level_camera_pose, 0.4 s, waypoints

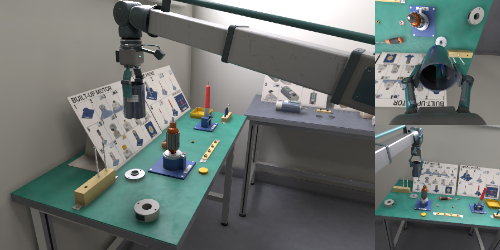R -167 201 836, 0 100 0, -27 0 -96, 69. Base. Camera 500, 1 35 94, 100 -2 0
R458550459500600500473500404069 B500500500

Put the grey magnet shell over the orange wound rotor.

R471549463500600500522500402060
